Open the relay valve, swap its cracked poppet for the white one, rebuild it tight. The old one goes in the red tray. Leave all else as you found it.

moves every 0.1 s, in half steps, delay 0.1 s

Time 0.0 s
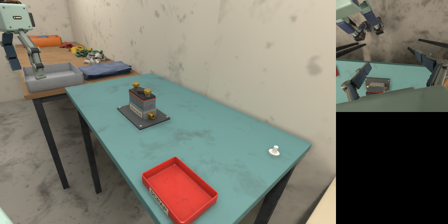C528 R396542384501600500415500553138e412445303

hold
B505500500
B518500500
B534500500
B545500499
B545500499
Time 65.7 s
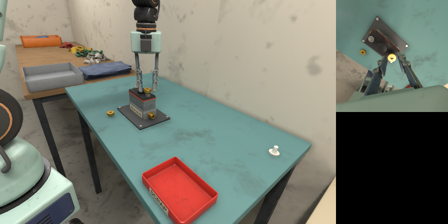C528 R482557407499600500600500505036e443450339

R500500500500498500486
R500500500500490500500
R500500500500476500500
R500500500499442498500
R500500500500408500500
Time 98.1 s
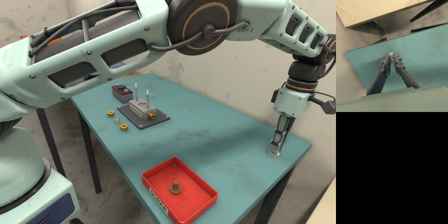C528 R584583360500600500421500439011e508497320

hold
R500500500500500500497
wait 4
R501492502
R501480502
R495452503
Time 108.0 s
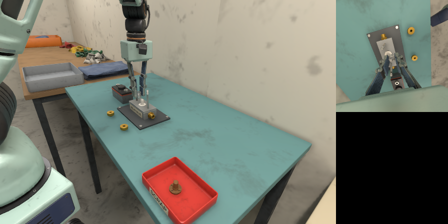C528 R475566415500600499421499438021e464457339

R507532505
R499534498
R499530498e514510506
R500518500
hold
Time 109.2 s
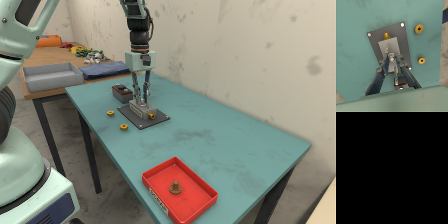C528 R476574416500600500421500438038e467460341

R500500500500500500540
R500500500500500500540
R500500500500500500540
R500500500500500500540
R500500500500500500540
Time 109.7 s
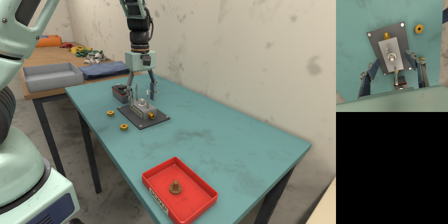C528 R476574416500600500421500438102e467460341

R500500500500500500527
hold
hold
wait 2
R500492500
R500478500
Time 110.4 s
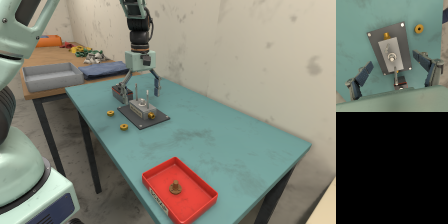C528 R476572416500600500421500438129e467460341

R500454500
R500430500
R493422508500512500500
R484432520500532500500
R468456542498550501500
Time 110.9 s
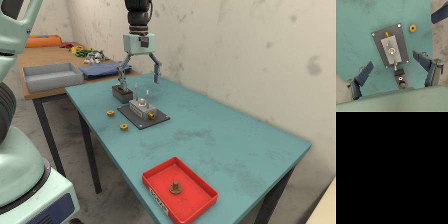C528 R473555419501600500412501452129e461455337

R451480565498566501500
R439496580500576500500
R435502582500578500500
R433502583500580500500
R434504585502580499500
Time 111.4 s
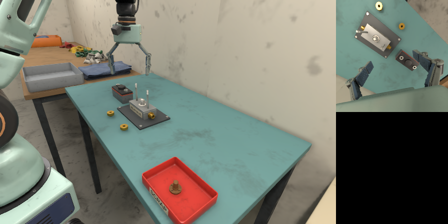C528 R459553439500600499401500515129e455461355

R439520578502580499500
R451546565502576499500e478540561
R465564546503570501500
R484566522503558501500
R497548506502540499500
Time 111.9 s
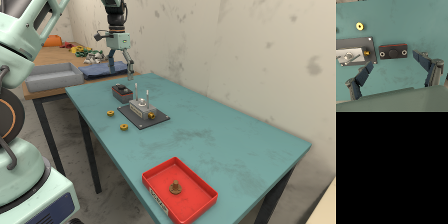C528 R447565454500600499433500574129e449471370

R501524502
hold
R502498499501500502500
hold
R500500500
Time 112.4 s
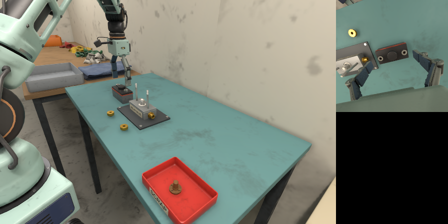C528 R447568454500600500439500579129e449472371

R497512499
R497532499
R500552500
R500564500
R500558500
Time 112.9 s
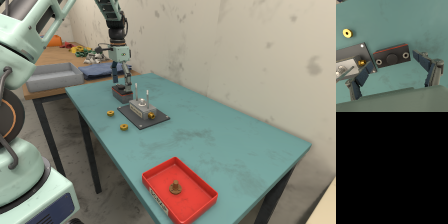C528 R447580454499600499439500579129e450475374

R499540498
R500520500
R500508500
hold
hold
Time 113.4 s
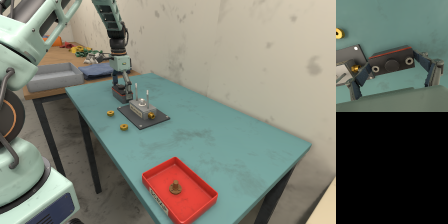C528 R447584454499600500439500579129e450477375

hold
R502500499500500500478
hold
hold
hold
R500500500
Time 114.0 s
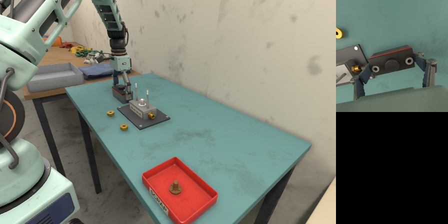C528 R447584454499600500439500579116e450477375

hold
hold
hold
R500480500
R500458500
R500428500
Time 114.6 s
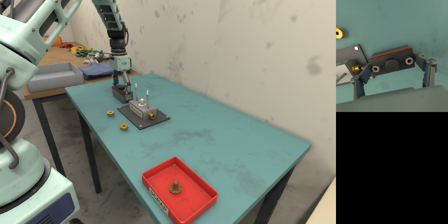C528 R447582454499600499439500579115e450475374

R503406496
R508396489
R515396481e503466462
R526408468
R538426452
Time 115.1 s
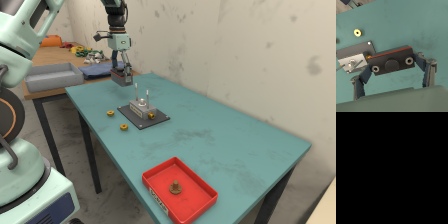C528 R450555449500600500438500579115e449466364

R548454438
R558476426
R563490419
R563494419
R561498420
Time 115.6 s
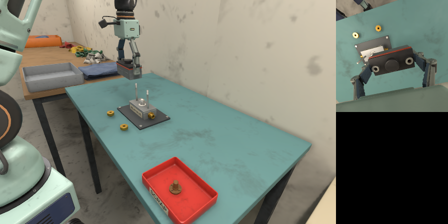C528 R464549431500600500438500579115e450455347

R556502427
R543510445
R528516463
R514512484
hold
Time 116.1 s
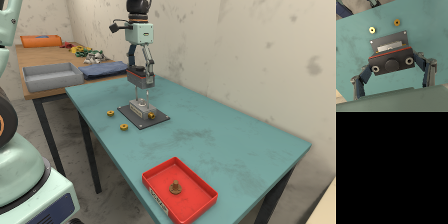C528 R475553416500600500439500579115e450452339

R500496500
hold
hold
R500500500
R498504501
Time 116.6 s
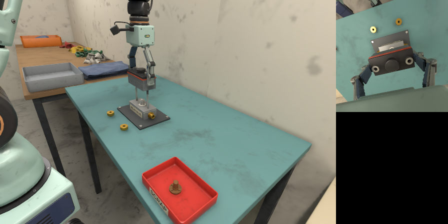C528 R476553416500600500439500579115e450452339

R498508501
R499506498
R501502497
hold
hold
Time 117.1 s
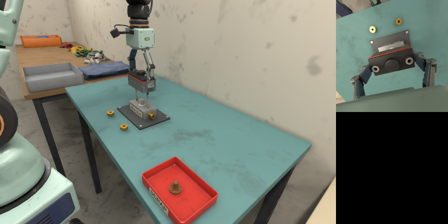C528 R475555416500600500439500579115e451452339

hold
R500504500
R500514500
R500530500
R500538500
R499534498
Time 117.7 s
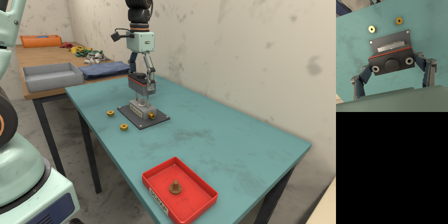C528 R475560416500600499439500579115e452453342

R497526499
R498520501
R500518500
R500520500
R499522498
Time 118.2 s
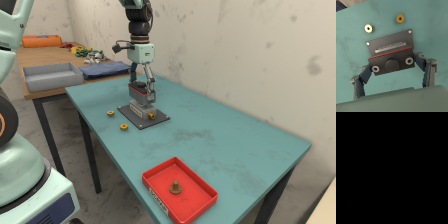C528 R475568416500600500439500579115e454455344

R500520500e512506505
R500514500
R500508500
R500504500
R502502499
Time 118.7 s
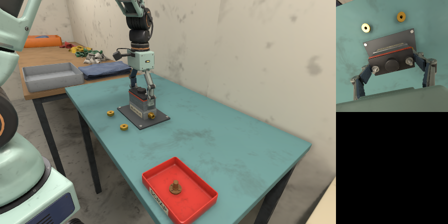C528 R475573416500600500438500579115e456456345

hold
R499502498
hold
R500496500
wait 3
R500500500500500500513
R500502500
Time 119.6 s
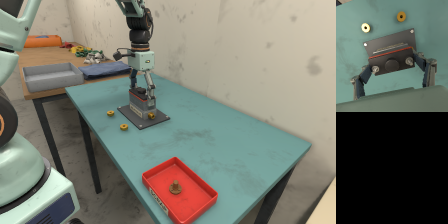C528 R475573416500600500439500579118e456456345

R499504498
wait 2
R500500500
R500498500
R500480500
R500458500
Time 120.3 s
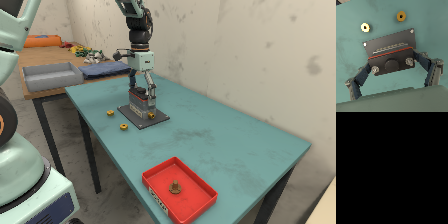C528 R475573416500600500439500579129e456456345

R493434499
R483418498
R460430492
R435454489
R416478486
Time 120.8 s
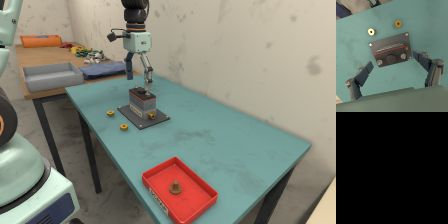C528 R469556415500600500439500579129e447450337

R406494485
R415516484
R427538487
R451564492
R470584495
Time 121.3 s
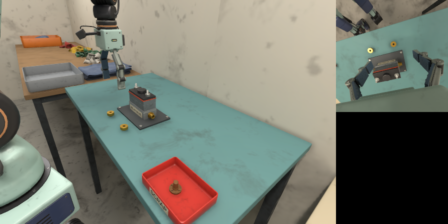C528 R446562411500600500439501579129e440449336

R485584497
R493566499
R497538499
R500514500
hold
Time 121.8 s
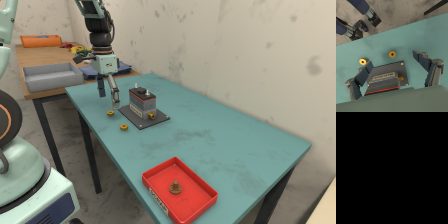C528 R444576411500600499439500579129e444452343

hold
R500498500500500500460
R500500500500500500460
R500500500500500500460
R502500499500500500460
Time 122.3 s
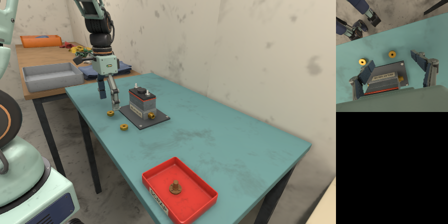C528 R444576411500600500439500579100e444452343

R500500500500500500460
R500500500500500500460
R500500500500500500460
hold
hold
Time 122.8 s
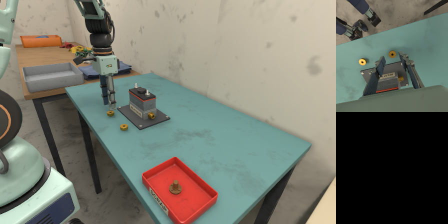C528 R444576411500600500439500579038e444452343

hold
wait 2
R500508500
R498528501
R499540503
R500538500e516512521
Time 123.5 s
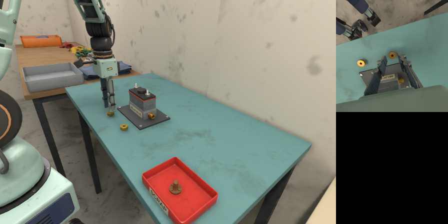C528 R444582411500600499439500579038e445453346

R500526500e512508514
Re503504505
hold
hold
R500500500
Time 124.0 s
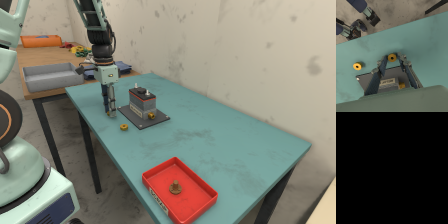C528 R444585411500600500439500579038e446455348

R500500500500500500484
hold
hold
hold
hold
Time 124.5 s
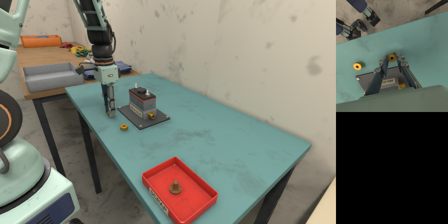C528 R444585411500600500439500579027e446455348

R500500500500500500493
R500500500500500500504
hold
hold
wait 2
R500488500
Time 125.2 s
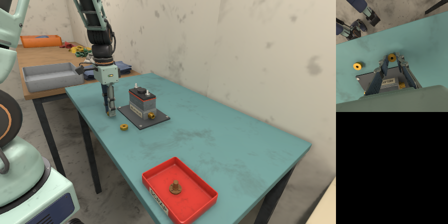C528 R444585411500600500439500579027e446455348

R500476500500494500500
R500460500502464499500
R500452500500432500500
R501448502500412500500
R504450503500404500500
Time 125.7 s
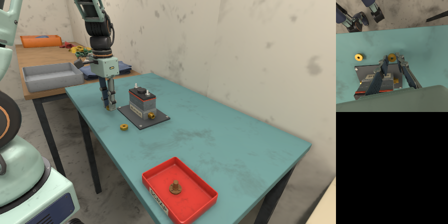C528 R444575411500600500415500552027e446452341

R504450503500400500500
R504450503500398500500
R506452503500400500500e515496481
R509452504499400498500
R513452507499400498500
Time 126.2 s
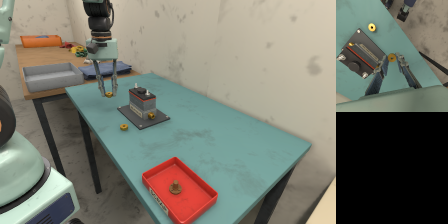C528 R445562412500600500408500462027e448450335

R514452509500398500500
R520458512498400501500
R529464516498400501500
R535476520500400500500
R539486522500400500500e555524509
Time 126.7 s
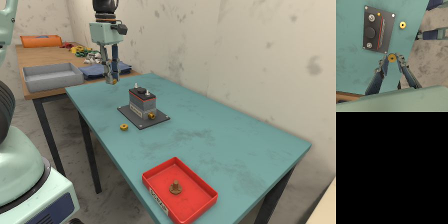C528 R452550416501600499488499401027e455451333

R542496523500400500500e563530512
R545500526500400500500e564534513
R545502526502400499500
R543504525502400499500
R541512521500406500500
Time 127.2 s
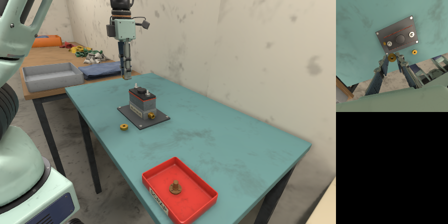C528 R463549422501600500567499426027e472461337

R533518519500420500500
R520518512500452500500
R505512502500484500500
R500506500
R500502500502500499500
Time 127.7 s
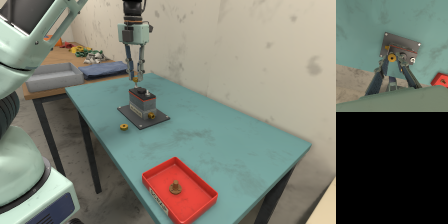C528 R469553425500600500594499465027e478467340

hold
hold
R498500501
R498504501
R500516500
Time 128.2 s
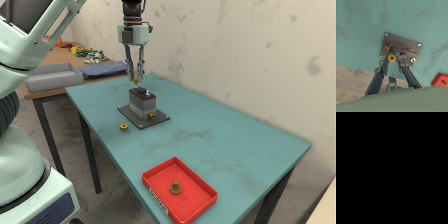C528 R469553425501600500594499465027e478467340

R500524500
R500516500
hold
R500500500
hold
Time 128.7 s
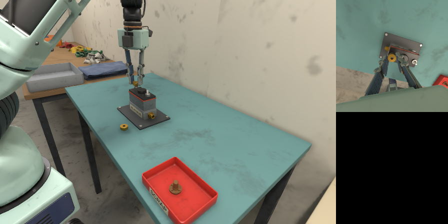C528 R469557425501600500594499465027e479467340

R500500500500506500500
R500500500500544500500
R500500500500584500500
R500500500500600500500
R500500500500602500500
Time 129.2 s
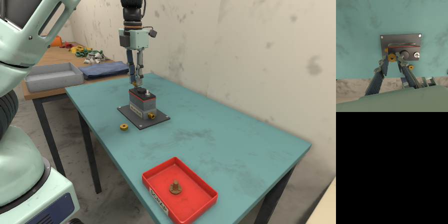C528 R469557425501600500556500417027e474464341

R500500500500602500500e471484504
R500500500500602500500
R500500500500604500500
R500500500500604500500
R500500500499604498500
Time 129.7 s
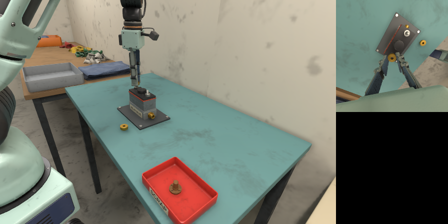C528 R469557425500600500472500404027e465459342

R500500500499602498500
R500500500500602500500
R500500500500604500500
R500500500500604500500
R500500500500604500500e484496504
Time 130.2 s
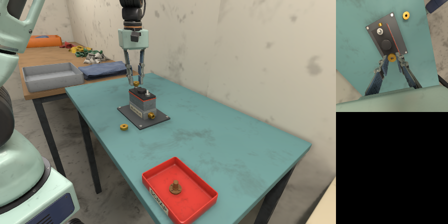C528 R469557425500600500402500479027e457456344

R500500500500604500500
R500500500500604500500
R500500500500602500500
R500500500500604500500
R500500500500604500500
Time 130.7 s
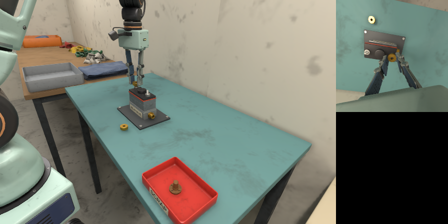C528 R469557425500600500422500563027e452455345

R500500500500602500500
R500500500500602500500
R500500500500604500500
R500500500500604500500
R500500500500602500500
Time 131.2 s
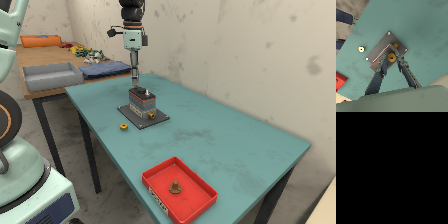C528 R469557425500600500509500600027e447454347

R502500499500604500500e490498503
R502500499500604500500
R502500499500604500500
R500500500500596500500
R500500500500560500500
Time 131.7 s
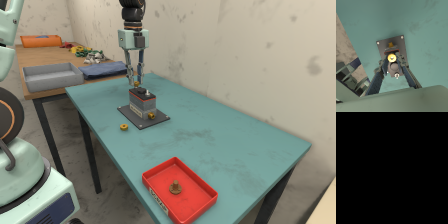C528 R469557425500600500589500545027e443454348

hold
hold
hold
R500500500500492500510
R500500500500478500508
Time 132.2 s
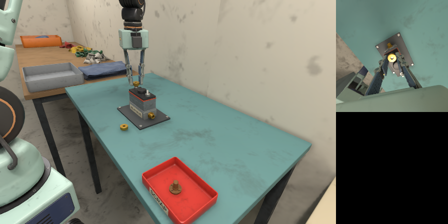C528 R469557425500600500590500544028e443454348

R500500500500442500500
R500500500500408500500
R500500500500394500500
R500500500500390500500
R500500500500390500500
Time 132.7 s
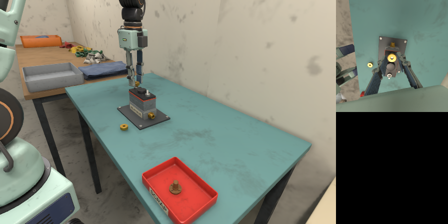C528 R469557425500600500530500595035e446454348

R500500500500390500500e523502492
R500500500500390500500
R502500499500392500500
R500500500500392500500
R500500500500390500500
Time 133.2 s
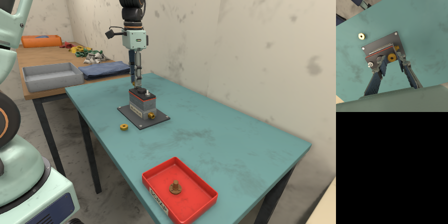C528 R469557425500600500433500574035e451455346

R500500500500390500500
R500500500500390500500
R500500500500390500500e527508495
R498500501500390500500
R500500500500390500500
